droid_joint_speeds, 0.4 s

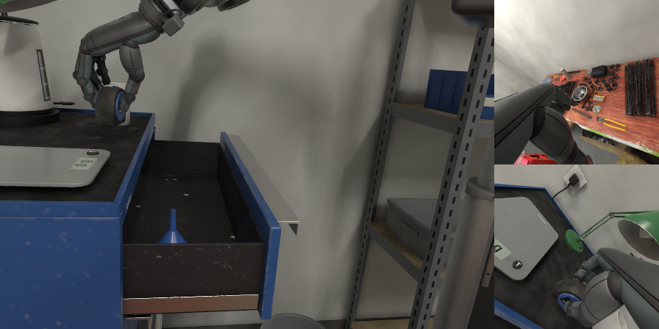R joints -24 73 131 18 -93 75, 334 -666 249, -19 -30 -93, 68 -73 10, 26, tips 19 32 148, 25 77 149, 5 75 149, -15 73 145, -33 73 130. L joints 37 15 100 12 -98 12, 729 265 299, 0 0 -100, -100 0 0, 114, tips 18 13 147, 25 -124 148, 5 -124 149, -15 -125 145, -33 -123 122. Torso joints 904. Camera 749 -82 340, -80 -54 -27, -57 81 8

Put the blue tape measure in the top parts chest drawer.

[0.00, 0.00, 0.01, 0.00, 0.00, 0.00, 0.90, -0.005, 0.004, 0.001, 0.000, 0.000, 0.000, 0.000, 0.000, 0.000, 0.000, 0.000, 0.000, 0.000, 0.000, 0.000, 0.00, 0.00, 0.00, 0.00, 0.00, 0.00, 0.00, 0.000, 0.000, 0.000, 0.000, 0.000, 0.000, 0.000, 0.000, 0.000, 0.000, 0.000, 0.000, 0.000, 0.000, 0.000, 0.000]
